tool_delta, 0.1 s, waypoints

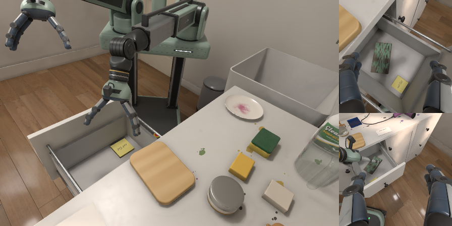R -361 266 568, 19 66 -73, -97 0 -25, 126, tips 0 -75 146, 12 74 147, -12 74 147. L -132 450 424, -7 83 -56, -98 5 21, 126, tips 0 84 141, 12 -83 142, -12 -83 142. Camera 1316, 7 66 75, 99 -11 0

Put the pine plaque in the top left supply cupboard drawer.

R500499500 L554445460512510489500t500500500i500499500
